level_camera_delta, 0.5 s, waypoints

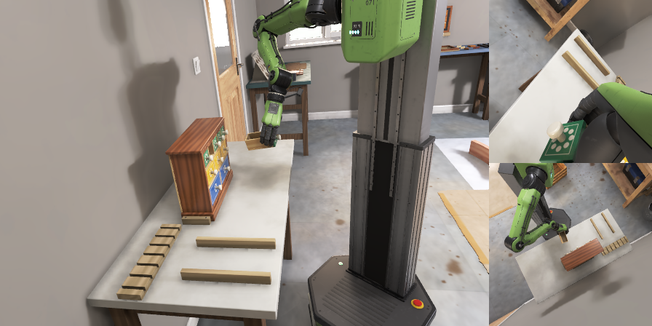R 51 447 1149, -21 94 26, -25 21 -95, 46, tips 15 15 124, 20 76 125, 4 76 125, -12 76 122. Base. Camera 663, -5 42 91, 99 11 0

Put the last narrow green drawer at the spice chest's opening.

R500500501500500500485t500536490i500480495m501489497r500495499 B497500554
